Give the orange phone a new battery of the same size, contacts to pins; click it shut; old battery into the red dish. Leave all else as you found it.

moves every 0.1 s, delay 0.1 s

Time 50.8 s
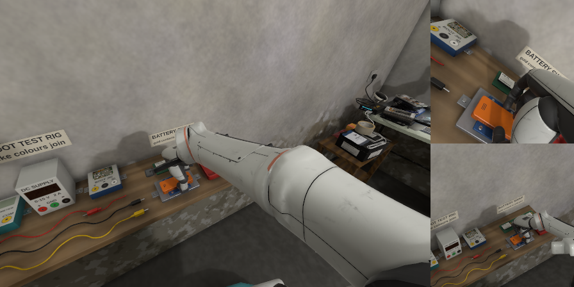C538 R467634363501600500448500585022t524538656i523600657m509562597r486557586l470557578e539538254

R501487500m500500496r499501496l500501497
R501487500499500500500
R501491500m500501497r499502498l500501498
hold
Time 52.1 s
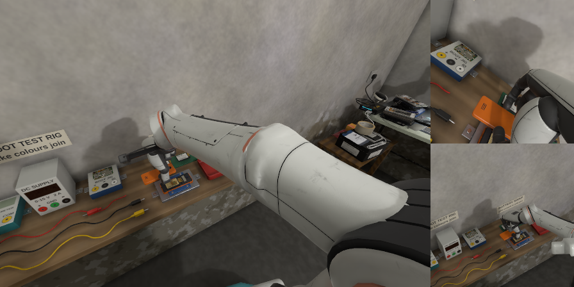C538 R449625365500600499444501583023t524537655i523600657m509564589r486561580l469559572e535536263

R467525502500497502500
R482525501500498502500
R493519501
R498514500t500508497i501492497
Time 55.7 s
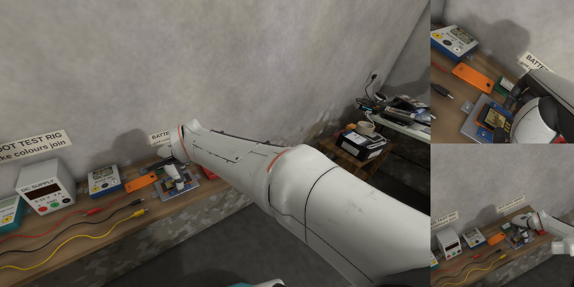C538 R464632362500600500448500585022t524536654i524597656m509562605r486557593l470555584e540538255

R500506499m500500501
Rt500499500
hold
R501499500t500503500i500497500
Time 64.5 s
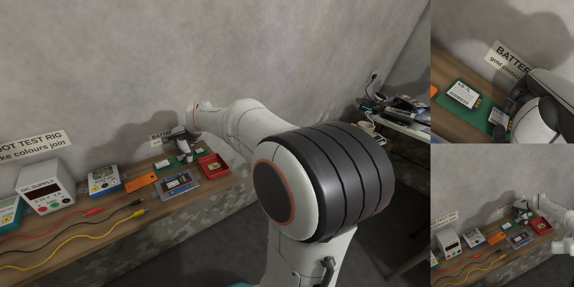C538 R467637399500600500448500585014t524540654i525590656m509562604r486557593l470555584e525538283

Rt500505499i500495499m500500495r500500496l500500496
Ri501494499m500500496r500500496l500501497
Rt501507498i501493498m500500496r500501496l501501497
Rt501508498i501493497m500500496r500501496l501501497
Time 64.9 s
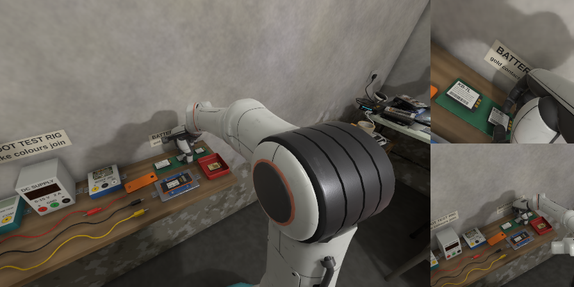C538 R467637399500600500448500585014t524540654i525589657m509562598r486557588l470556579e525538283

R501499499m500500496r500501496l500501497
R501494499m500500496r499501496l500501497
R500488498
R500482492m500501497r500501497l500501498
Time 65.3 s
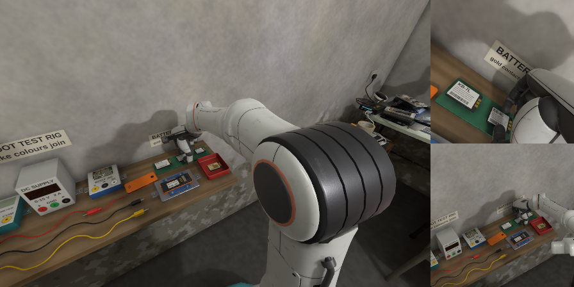C538 R467637399500600500448500585014t524540655i525589657m509562593r486558583l470558575e525538283

R499480483
R497482469m500502498r500502498l500501499
R496487457
R495494452
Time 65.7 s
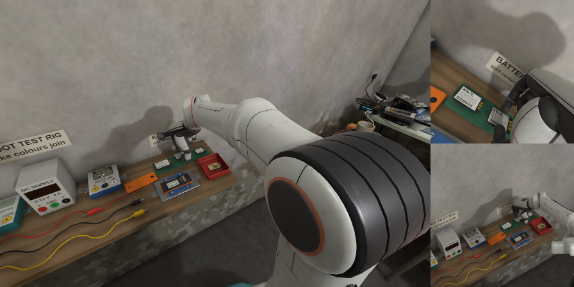C538 R466629392500600501448500585015t524541655i525589657m509563589r486559580l469559573e528537275

R495499452
R496506455
R496511459
R497513469498499499500
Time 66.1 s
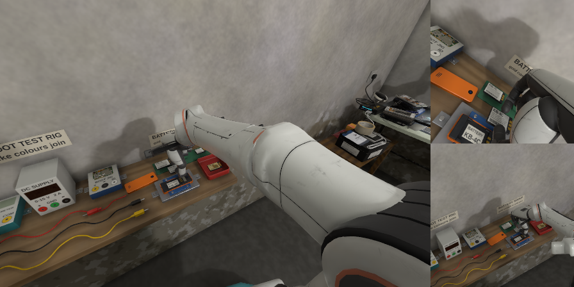C538 R464628372500600502448499586015t524541655i525589657m509564589r486560580l469559573e536537259

R498511481
R499507491
hold
R501500500
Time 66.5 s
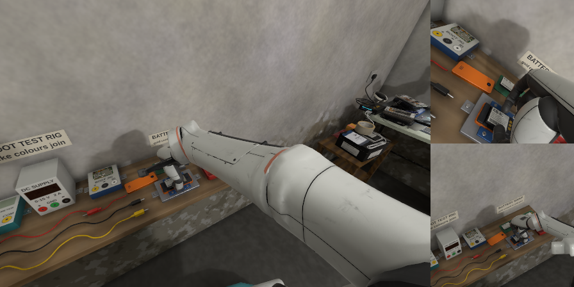C538 R463633362501600501448500585015t524541655i525589657m509564589r486560580l469559573e540538255

hold
hold
R500500501498501502500
R500501503497502502500
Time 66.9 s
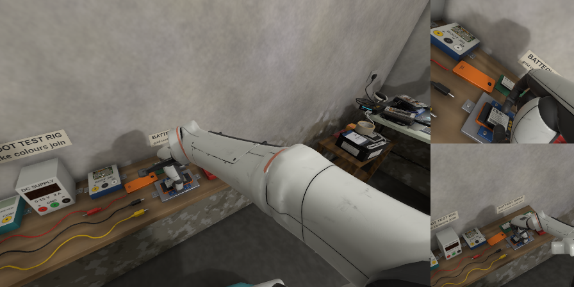C538 R464633362501600500448500585015t524541655i525589657m509564589r486560580l469559573e540537255

R500503502
R501504500500501501500
R501504500
R501504500
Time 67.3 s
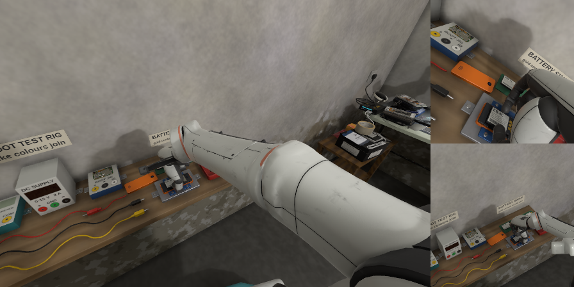C538 R463634363499600497449502586015t524541655i525589657m509564589r486560580l469559573e538537256

R501503500
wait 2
Rt500504499i500496499
Rt499500500i500499500
Rt500499500i500501500
Rt500498500i500502500
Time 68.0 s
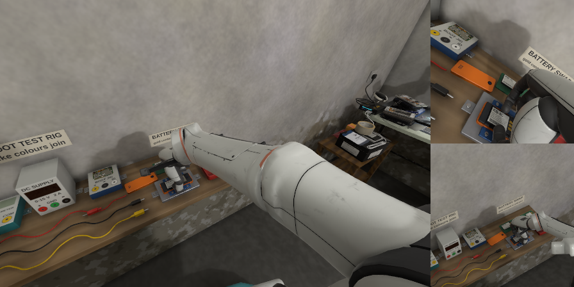C538 R463635363499600498450501586015t524540655i525589657m509564589r486560580l469559573e538537256

Rt500497500i500503500
Rt500497500i500503500
Rt499495500i499507500m500498506r500500504l501498503
Rt500497500m500497510r500498505l500498504
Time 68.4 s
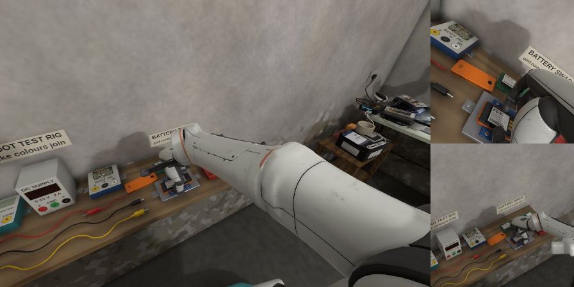C538 R463636363499600498450501586020t524537655i525593657m509564589r486560580l469559573e538537256

Rm500498511r500496506l501497508
Rm499500509r500498508l500499505
Rm499501506
Rr500501505l501500502
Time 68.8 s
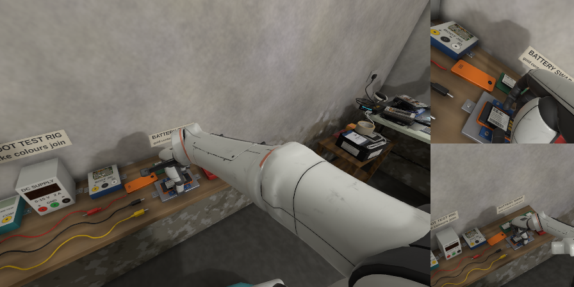C538 R463636363499600498450501586024t524534655i524598657m509561603r486557589l469556580e538537256

R500496500r500500503l501500502
R500491499m500500501r500500503l501500502
R495486500500499500500t499497499i499503499l500500502
R485482501500498500500
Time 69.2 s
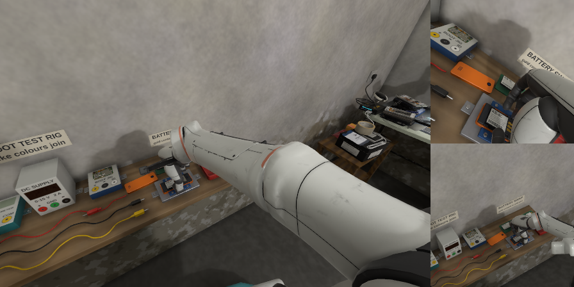C538 R463634363499600498450501586025t524534655i524598657m508562605r486557593l470556582e539537256

R472483503500496499500i500502500l500499502
R459489504501495499500l501499501
R452499504501494500500
R453508504501494500500
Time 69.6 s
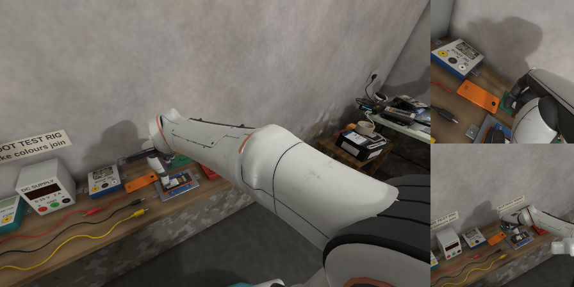C538 R449627364500600499444501583029t523532654i523601656m508562605r486557594l470555585e536537262

R461513504501496501500
R474514502501497501500
R487510501
R496504500
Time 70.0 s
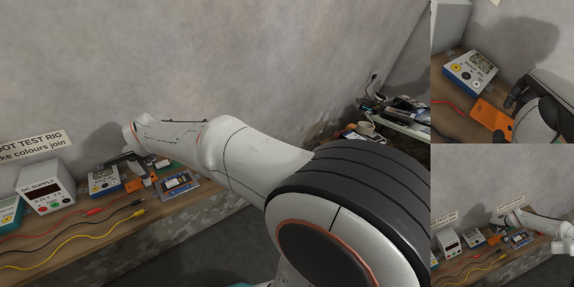C538 R434633365502600500439501580029t523531654i523601656m508562605r486557594l470555585e527537272

hold
hold
hold
R501505501
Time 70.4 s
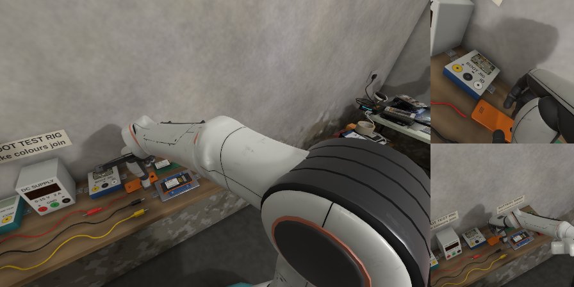C538 R434633366501600500439500580029t523531654i523601656m508562605r486557594l470555585e526537272

R500511502
R500513502
R501510500
R502505499
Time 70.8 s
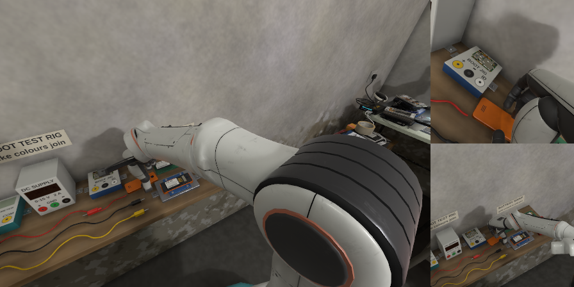C538 R433638366501600500439501580029t523531654i523601656m508562605r486557594l470555585e525537274

hold
hold
Rt501505500i500497500
Rt501508500i500495500
Ri501495500
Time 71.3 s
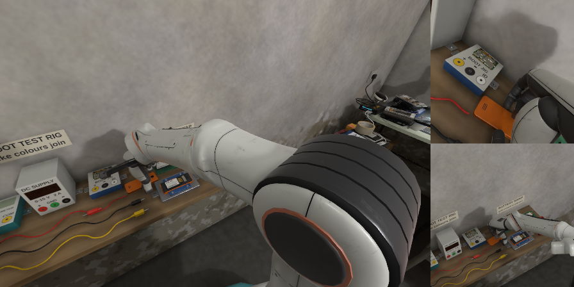C538 R433639366500600500439500580027t523533654i523600656m508562605r486557594l470555585e525537274

Rt500499500i500499500
Rt500502499i501496498m500500499r500500498l500500499
Rt500506498i501493497m500500495r500500496l500500496
Rt500509497i501491497r500500496l501501496
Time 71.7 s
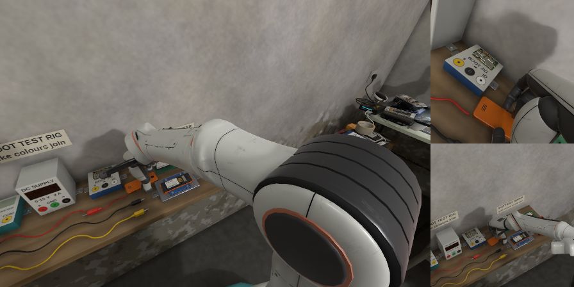C538 R433639366500600500439500580024t524535655i524598656m508562605r486557594l470555584e525537274

Rm501500495r500500496l501501496
Rt501510497m501500496r500500496l501501496
Rm500500496r500500496
Rm500500496r499501496l500501497
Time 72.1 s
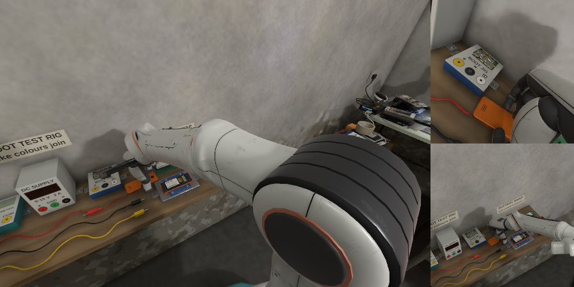C538 R433639366500600500439500580023t524535655i524598656m509562598r486557588l470556579e525537274

R501499500m500500496r499501496l500501497
R501494500m500500496r500501496l500501497
R502487500m500500496r500501496l500501497
R506481499500501501500
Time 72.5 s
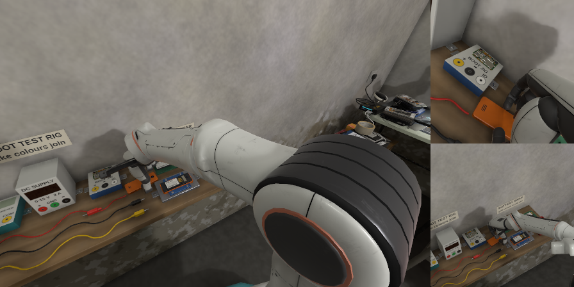C538 R434638366500600500439500580023t524536655i524598656m509562593r486558583l470558575e525537274

R513479498m500501497r499502498l500501498
R526479498500502500500
R537482497500503499500
R544489496500504499500m500501500r500502499
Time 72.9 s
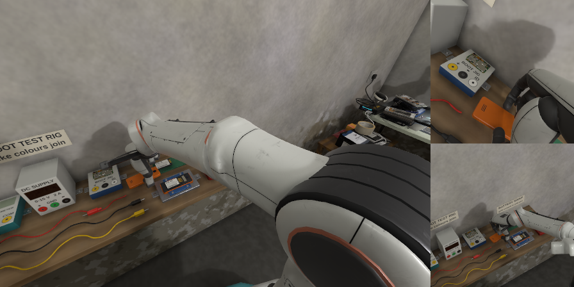C538 R439630366500600500441500581024t524536655i524598656m509563589r486560580l469559572e530536269

R546497496500504499500
R543504496500503499500
R539508497500503499500
R529509498
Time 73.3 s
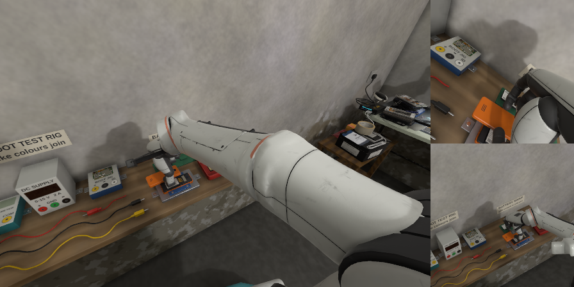C538 R458628364499600501445499584024t524536655i524598656m509564589r486561579l469559572e538537258

R519508498500502499500
R509505499
hold
hold
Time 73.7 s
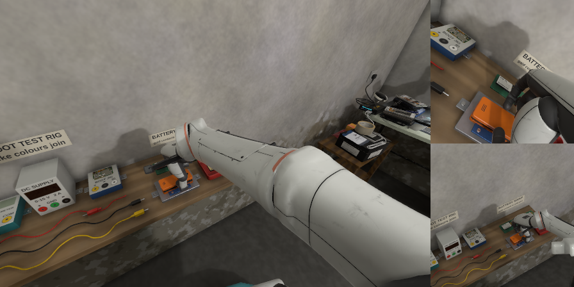C538 R466631363499600501448499585024t524536655i524598656m509564589r486561579l469559572e540538253

hold
R501502501499500500500
R501504502498500501500
R500505502
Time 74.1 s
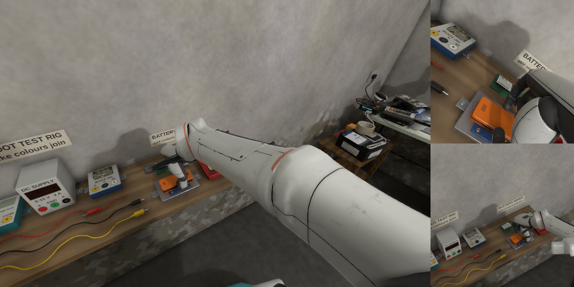C538 R466632364500600500448500585024t524536655i524598656m509564589r486561579l469559572e539538254

R500505501499501500500
R501505500
R501505499
hold
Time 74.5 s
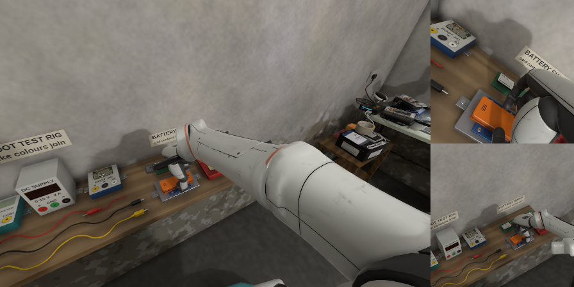C538 R466634364500600498448502586024t524535655i524598656m509564589r486561579l469559572e538537255

hold
Rt500508498i501493498
Rt500503499i500498499
Rt500499500i500501500
Rt500498500
Rt500497500i500502500
Rt500497500i500503500
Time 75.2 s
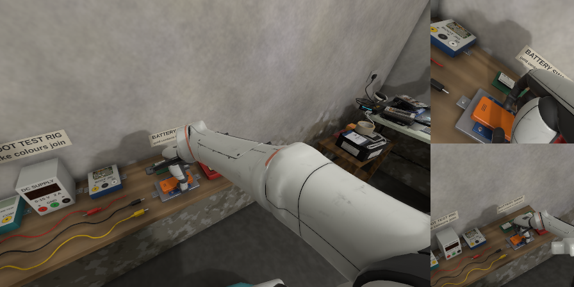C538 R466635364500600498448501586025t524535655i524598656m509564589r486561579l469559572e538537255

hold
Rm500499502r500499502l500499502
Rm500499508l501496504
R500495499501499500500t499500500m500497510r500497508l500499506
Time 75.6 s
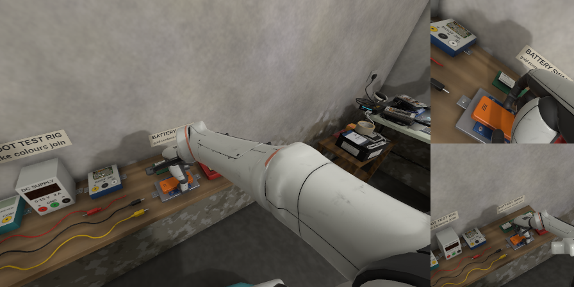C538 R466635364500600498448501586029t524532655i524601656m509563591r486560581l469558573e538537255

R500491498502499500500t500506500i500497500m500499513r500497513l501498511
R500492498t500508500i500495500
hold
Ri500495501
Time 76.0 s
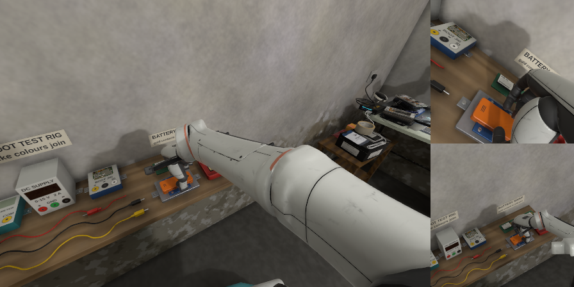C538 R466632363500600500448500585021t524538655i524597656m509562605r486557593l469555584e539538254

Ri500495501
R501499500t500501500
Rt500497500i500499499
Rt501504498i501494497m500500498r500500498l501500498
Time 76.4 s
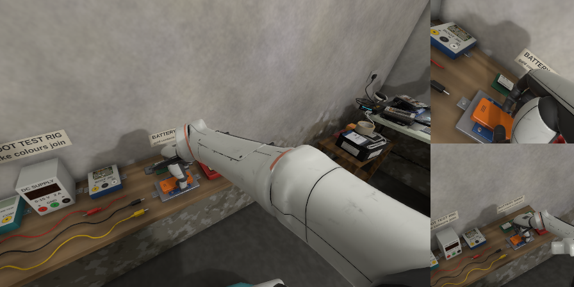C538 R466632363500600500448500585016t524540655i524593657m509562605r486557594l470555585e539538254

R501501500t500501500i500499500m499500500r500499500l501500500
R501506500t500503499i500497499r500500499
R500511500t500500501i500502501r500500501l500500501
R500513500m500500501
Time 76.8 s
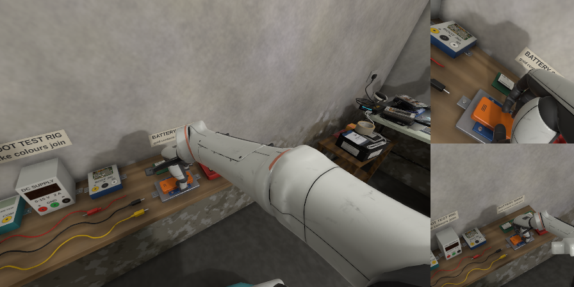C538 R466634364500600500448500585013t524542654i525590655m508561605r486557593l470555584e539538254

R501516499i499503502
R501516499
R501513499i499504503
R501504499t501500503i499504504
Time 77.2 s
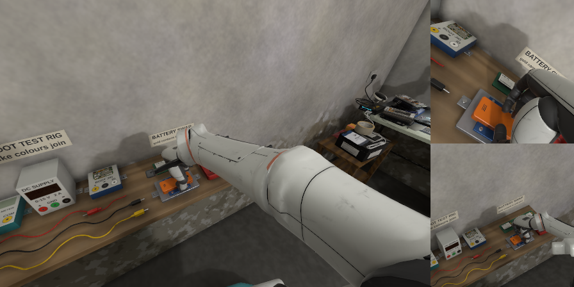C538 R466635364499600501448499585013t524541652i525590654m509561605r486557594l470555585e539537255

R501495499t500496504i498509504
R500494499t499488503i497516503
R500496500t499489501i498515501
Rt499494499i499504499
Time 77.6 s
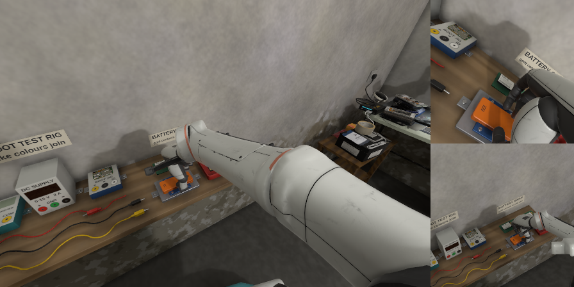C538 R466633363500600500448500585027t524534656i523603658m509561605r486557594l470555585e539538254

Rt500499499i501497499
Rt500501499
hold
Ri500499499
hold
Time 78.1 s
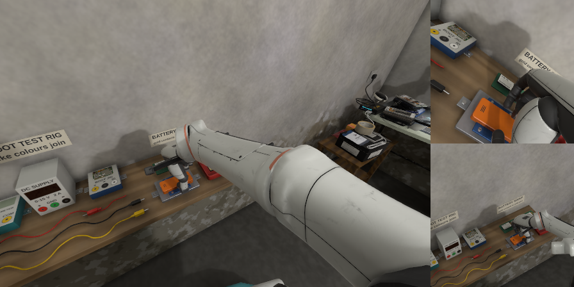C538 R466633363500600500448500585029t523532655i523601656m509561606r486557594l470555585e539538254

hold
R501503500
R501506500t500502500i500497500
R501505500t501504500i501495501
hold
Rt501506500i500501500
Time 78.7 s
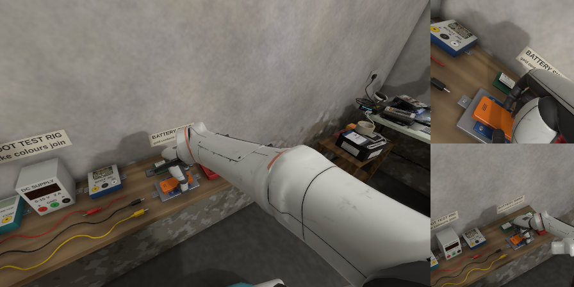C538 R466634363500600500448500585027t523533655i523600656m509561606r486557594l470555585e539537254

hold
Rt500499499i500499499
Rt500500499i501495499m500500499r500500499l500500499
Rt500502498i501493498m500500496r500500496l501501497
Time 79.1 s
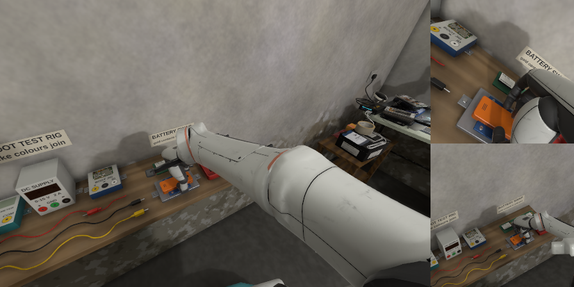C538 R466634363500600500448500585022t524537655i524600656m509561606r486557594l470555585e539538254

Rt500505499i501492498m500500495l501501496
R501498499m500500495r500500496l501501496
R501497499i501493498m501500495r500500496l501501496
R501497499t500505498m501500496r500500496
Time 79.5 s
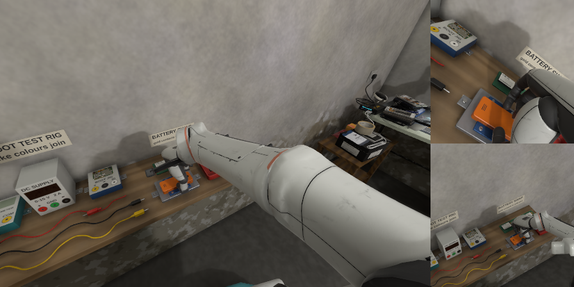C538 R466634364500600500448500585023t524536655i524599657m509562600r486557590l470556581e539537254

Rm500500496r500501496l500501497
Rm500500496r500501496l500501497
Rm500500496r500501496l500501497
Rt500504499i501494498
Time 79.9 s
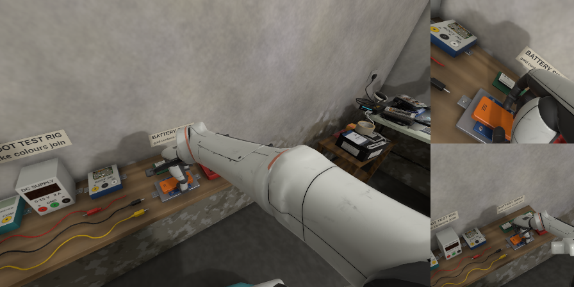C538 R466634363500600500448500585023t524537655i524599657m509562595r486558584l470558576e539537254

Rt500501499i500498499m500500501r500500501l500500501
Rt500499500i500501500m500500503r500500503
Rt500498500
Rt500497500i500502500r500500501
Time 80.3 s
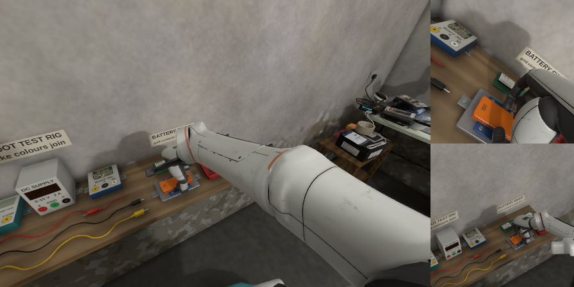C538 R466634363500600500448500585023t524537655i524599657m509562595r487558584l469558576e539538254

R500499500t500496500i500502500m500500502r500499502l500499502
Rt499497500m500500506r500500503
Rm500500507r499500506l500500504
R501497500i500500499m500500506r499501505l500500504
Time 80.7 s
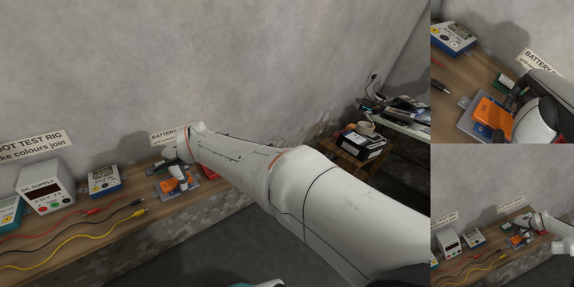C538 R466634363500600500448500585028t523533655i524601657m509561599r487557587l469557578e539538254

R501486500m500500504r500500503l500500502
R502475500499500502500t500498502i499501502r500500503l500500502
R504470500495500507500t496494512i498507513
R506469500492500512500t498491518i499508520l501499502
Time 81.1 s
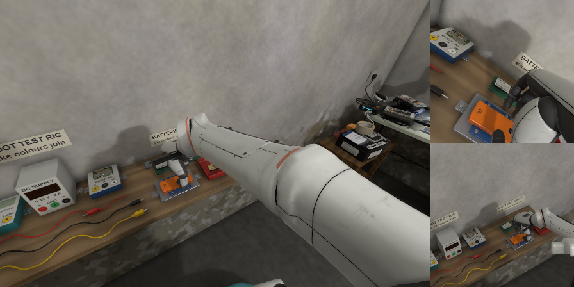C538 R467627363497600499448500585030t523531656i523603659m509561605r486557593l469557582e540538252

R506471500491500515500t502487517i499509515m500500501
R506472500490500517500t503486509i500515507
R506474500490500517500t500482504i499519502l500499501
R506476500490500515500t499486501
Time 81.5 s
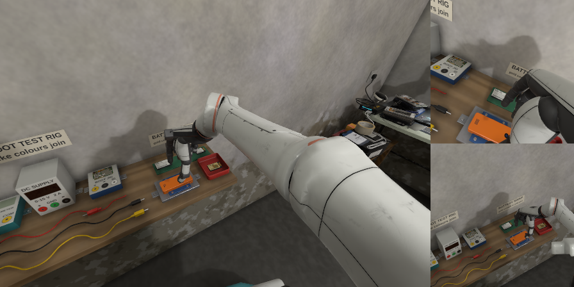C538 R467614362475596485448500585056t523514676i521620678m509561605r486557594l470556583e538538250

R505481500492500512500t499491500i500507500
R503488500495500508500l501500501
R502494499497500504500
R501498499
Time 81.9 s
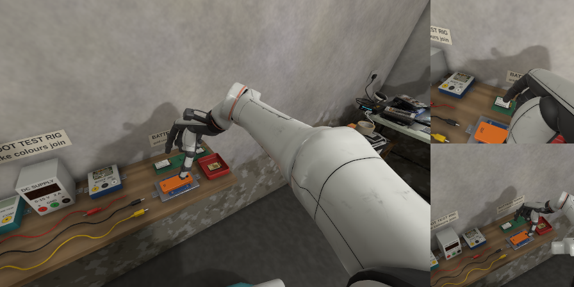C538 R468606362460589476448500585073t522502677i521631678m509561606r486557594l470555585e535538251

hold
hold
hold
hold
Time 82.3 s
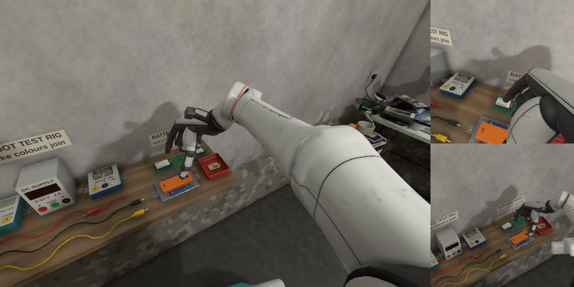C538 R468606362460588475448500585073t522502677i521631678m509561606r486557594l470555585e535538251

hold
hold
hold
hold
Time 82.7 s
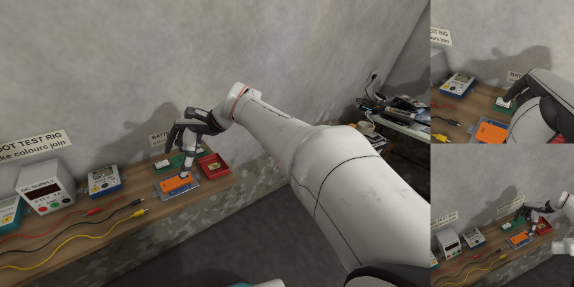C538 R468606362460588475448500585073t522502677i521631678m509561606r486557594l470555585e535538251

done
